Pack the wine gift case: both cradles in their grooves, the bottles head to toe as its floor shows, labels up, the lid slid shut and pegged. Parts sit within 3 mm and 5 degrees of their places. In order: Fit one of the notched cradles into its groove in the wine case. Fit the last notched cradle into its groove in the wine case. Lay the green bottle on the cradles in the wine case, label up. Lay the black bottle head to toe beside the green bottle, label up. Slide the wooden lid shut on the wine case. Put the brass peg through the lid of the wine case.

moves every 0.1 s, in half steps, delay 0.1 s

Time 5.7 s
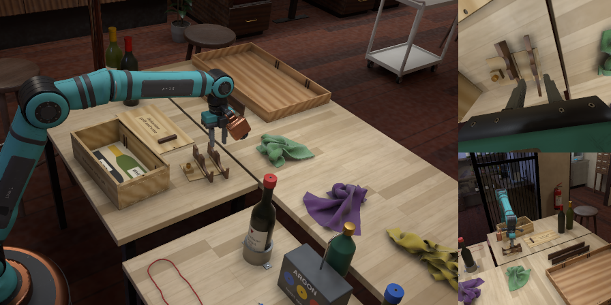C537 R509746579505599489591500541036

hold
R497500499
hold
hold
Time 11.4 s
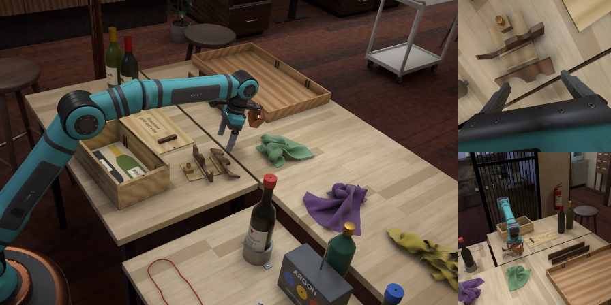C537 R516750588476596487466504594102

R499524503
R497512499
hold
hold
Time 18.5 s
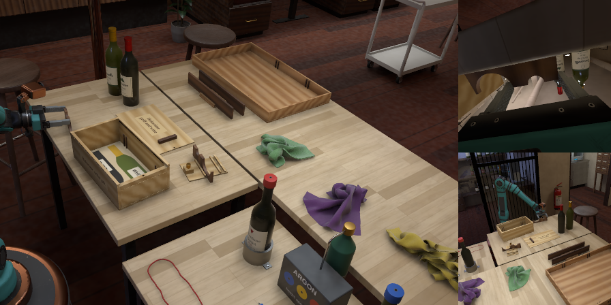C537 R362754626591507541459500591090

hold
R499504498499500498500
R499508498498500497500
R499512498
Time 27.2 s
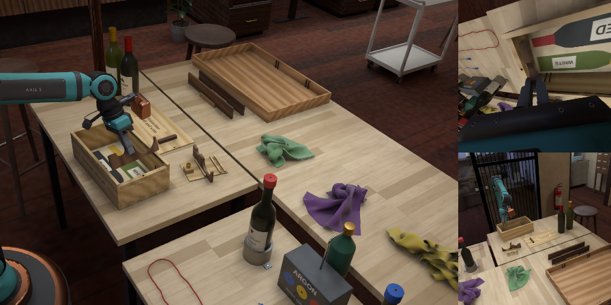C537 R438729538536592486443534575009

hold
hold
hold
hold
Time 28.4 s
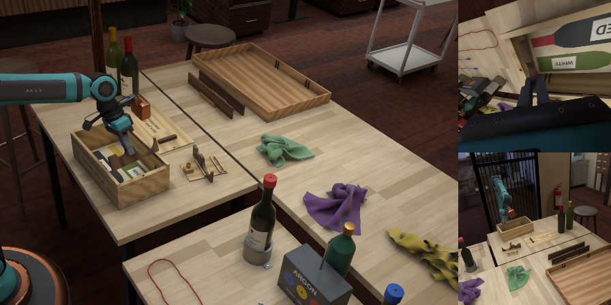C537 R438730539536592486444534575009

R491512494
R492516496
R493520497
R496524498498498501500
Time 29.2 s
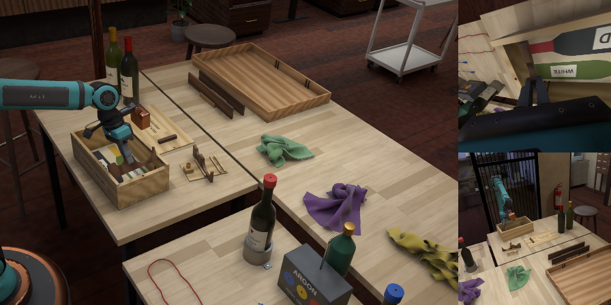C537 R437740538533593483442534574009

R498530501498500504500
R496518501
R495508503
R493504504
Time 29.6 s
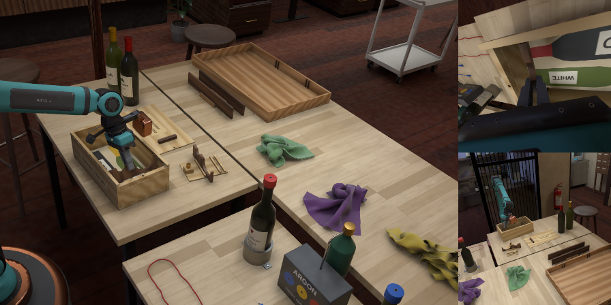C537 R437746538530593481441534573009

R495502503503500501500
R497504499509500506500
R501510494519500514500
R504514492527500523500
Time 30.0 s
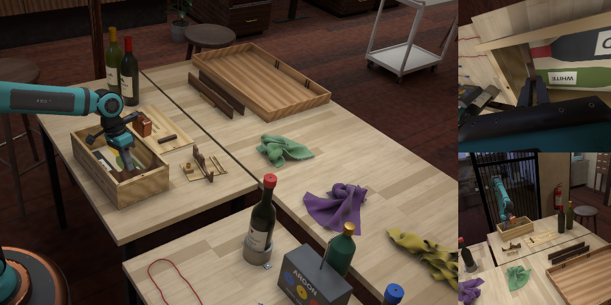C537 R437746538528595485440529575009

R506526491532500527500
R506540491532500527500
R504554492526500521500
R503560493516500513500
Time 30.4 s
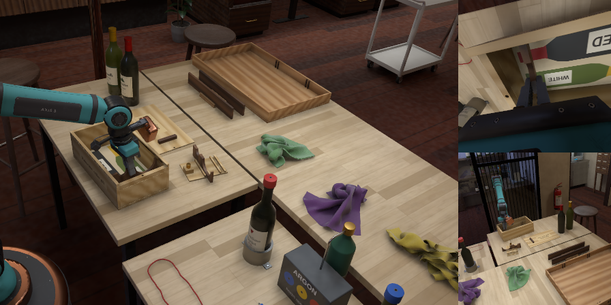C537 R438750537514599502437507578009

R501544497509500506500
R499528498
hold
hold
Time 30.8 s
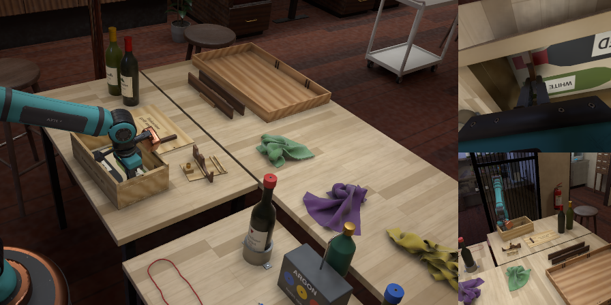C537 R438759537509599508437500578009

R499498498
hold
R499498498
R499498498500500500527
hold
R499496498
R499486498
R499474498
R499452498
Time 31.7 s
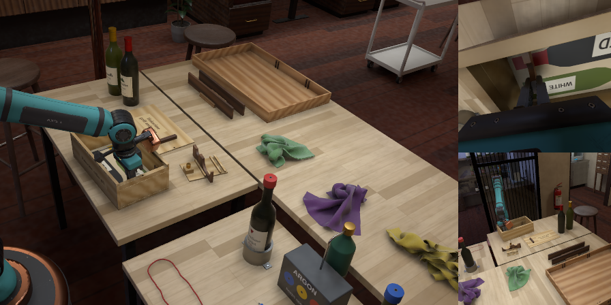C537 R438758537509599508437500578009

R497436499
R497422499
R500420500500498500500
R510420508500488500500
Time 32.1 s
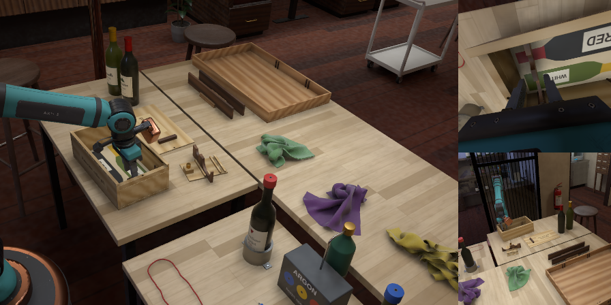C537 R438747537509599508437500578036

R524426518500474500500
R552440538498456501500
R577456554497442499500
R598476567497434499500
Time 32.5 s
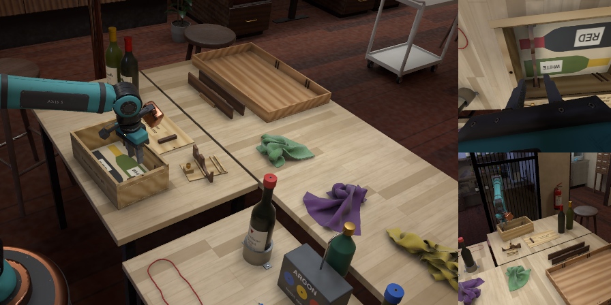C537 R444735541508599509425500566036

R604488573498432501500
R606498573498434501500
R608506572500434500500
R607512571500436500500
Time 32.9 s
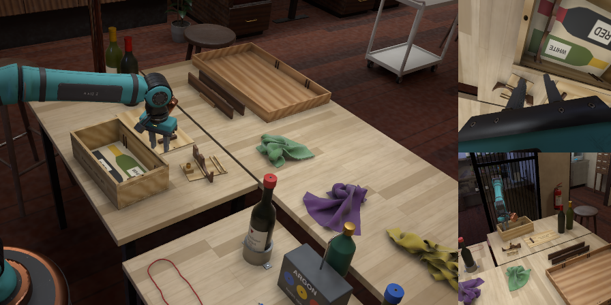C537 R463733553504600509405501530036

R605518567502436499500
R605524567503436501500
R603530564503434501500
R594538558503436501500
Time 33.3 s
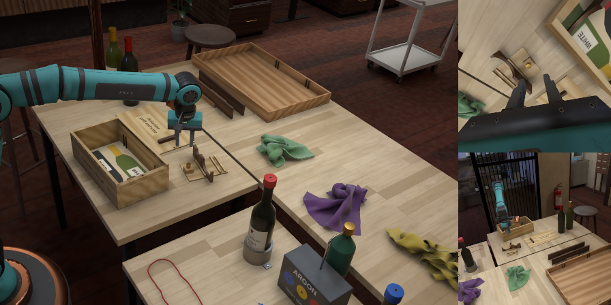C537 R482737565499599511400500491036

R577542547503442501500
R549540530503460501500
R523534513502478499500
R505522504
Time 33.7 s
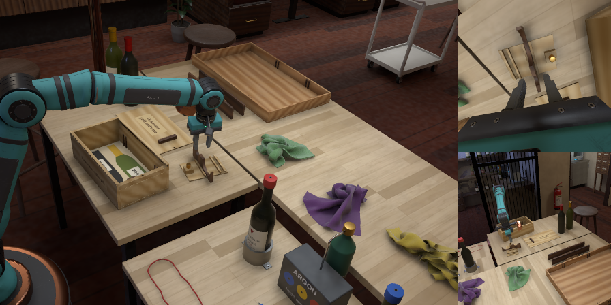C537 R495745573495599511408499460036

R498512501
R498504501500500500500
hold
hold
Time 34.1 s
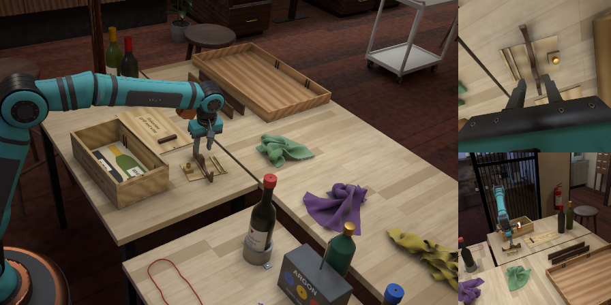C537 R495747573495599511409500458036

hold
hold
hold
R496496501
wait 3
R497508499
R497522499
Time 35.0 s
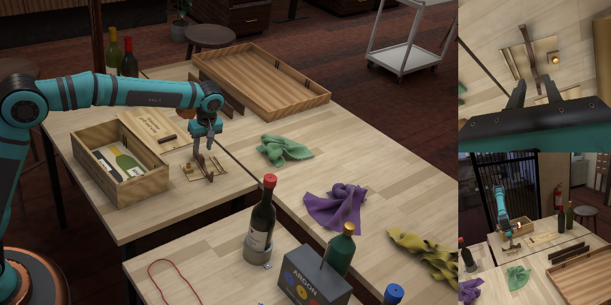C537 R495747573495599511409500459036

R497542499
R497552499
R497550499
R497540499
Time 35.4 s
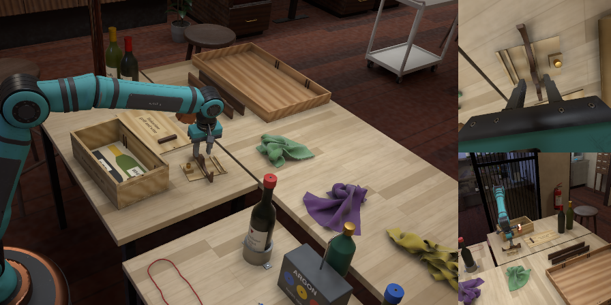C537 R495753573495599511409500459036

R497520499
R497508499
hold
hold
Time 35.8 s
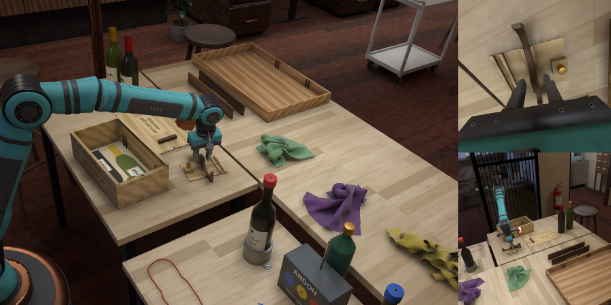C537 R495759573495599511409500459036

R497496499500500500464
hold
hold
hold
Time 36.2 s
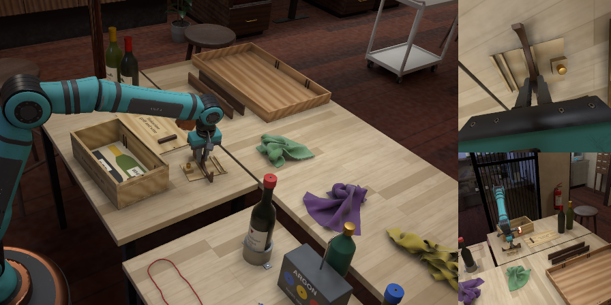C537 R495759573495599511409500459009

hold
R498486501
R497472499
R491448501500502500500
R482426502500506500500
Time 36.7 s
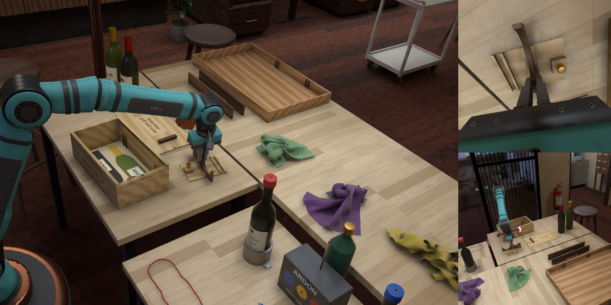C537 R495757573495599511409500459009

R461406507503516501500
R437398511504528502500
R414402512508538504500
R401408513508542504500
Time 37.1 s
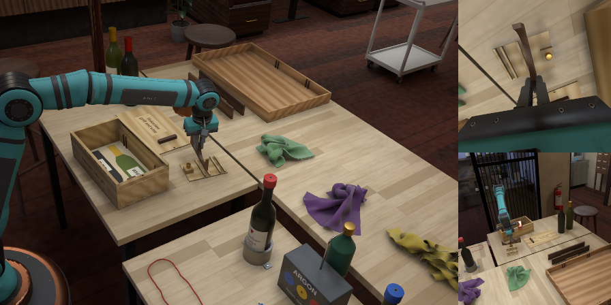C537 R490743574495599513406500466009

R391418513509544506500
R385426514508546509500
R379436513508548509500
R376444513509550511500
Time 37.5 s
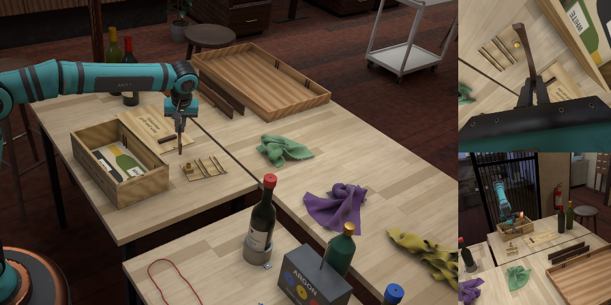C537 R469727577496598519400497496009

R372454513511550512500
R369464513510552515500
R366474512510554515500
R365484510509554518500
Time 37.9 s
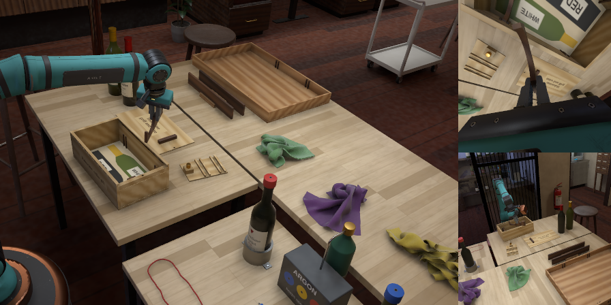C537 R450721579496597525403490523009

R364496509511554519500
R366508508510556522500
R373524508510556522500
R386534506510552522500
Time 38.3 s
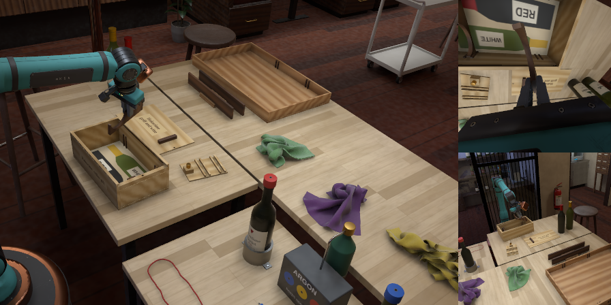C537 R427720581495595532418478552009

R416540503507540517500
R448538501506526513500
R476528499502514506500
R492518498
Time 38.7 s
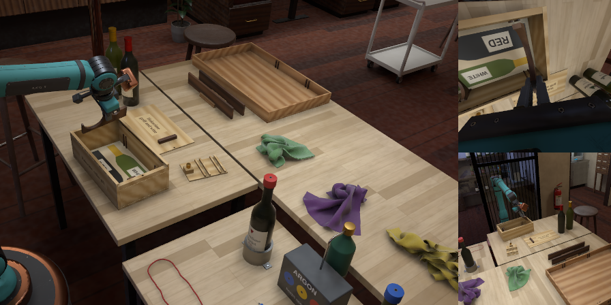C537 R410726582494592538437467570009

hold
R499502498
hold
hold
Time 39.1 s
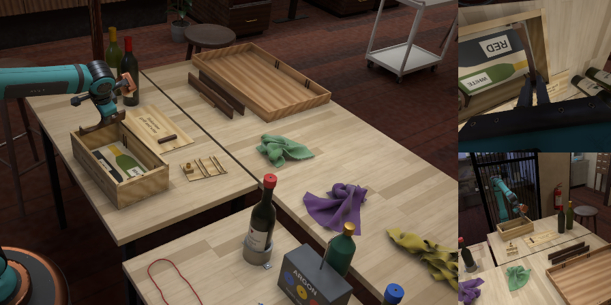C537 R409729582494592538439466572009

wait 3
R499498498
hold
hold
R498504497
R498510497
R494516494
R494518494
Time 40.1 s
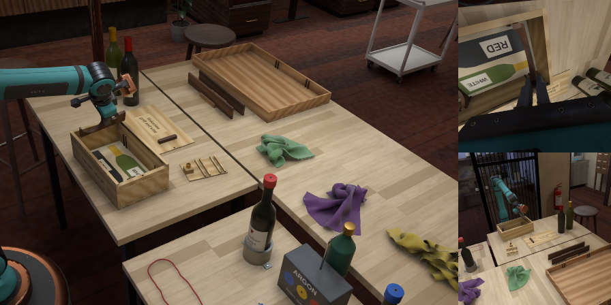C537 R409730582494592538439466572009

R494520494
R495524496499500503500
R499538498496500508500
R501552502492500510500
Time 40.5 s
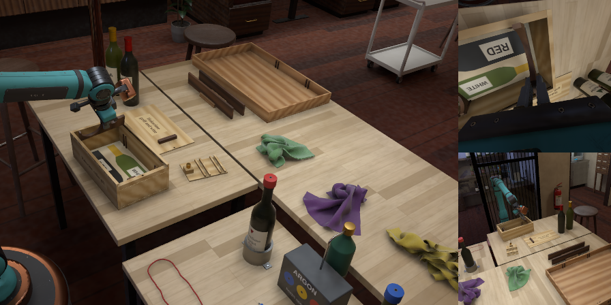C537 R409734581494592538440466572009

R502556503492498510500
R501548502494498506500
R500532500
R501520497
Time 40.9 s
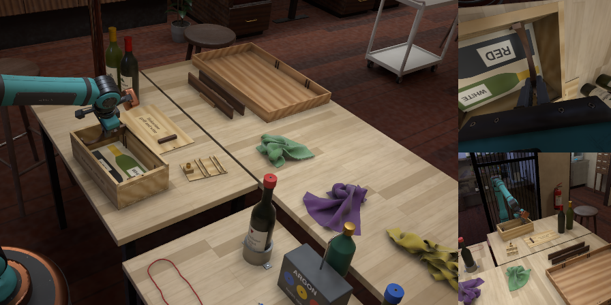C537 R409744582488593534441466573009

R503508493
R504504492
R503502493498500497500
R499504498493500493500
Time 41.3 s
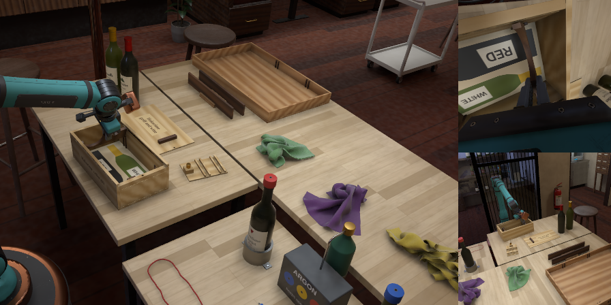C537 R410746581488593535441465573009

R496510501480500484500
R492516506471500478500
R490526507466500474500
R491540508468500473500
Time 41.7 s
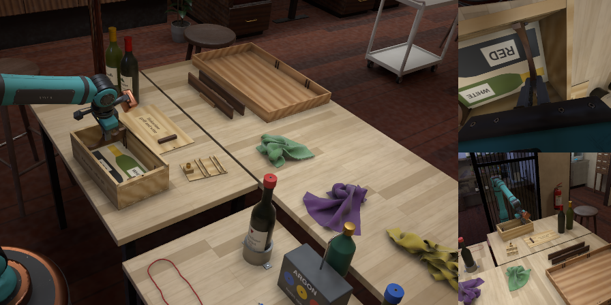C537 R409747582497597523439480576009

R494554506474500479500
R495560503483500485500
R498546501
R497528499
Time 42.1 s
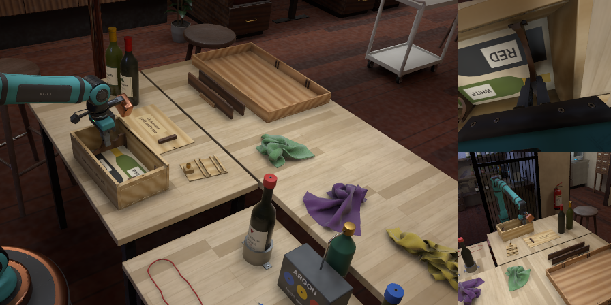C537 R408756583509599509438499578009

R499512498
hold
hold
R499498498
hold
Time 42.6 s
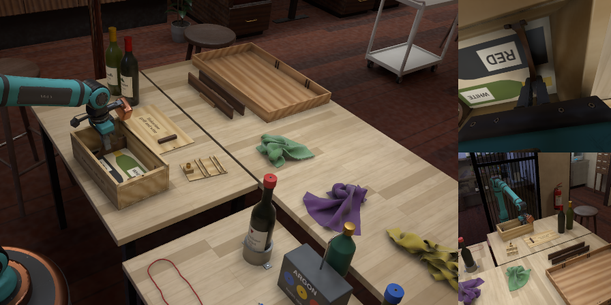C537 R408759583510599508438500578009

R499498498500500500540
R499498498500500500540
R499494498500500500529
R499486498
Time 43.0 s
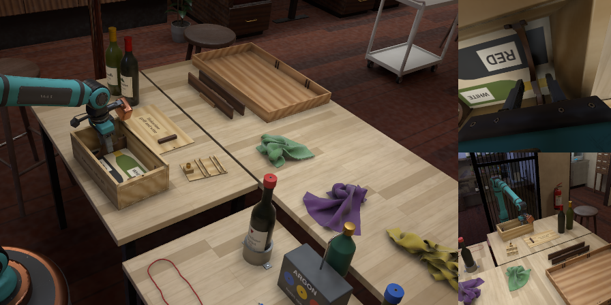C537 R408759583509599508438500578051

R499474498
R499454498
R499434498
R500420500
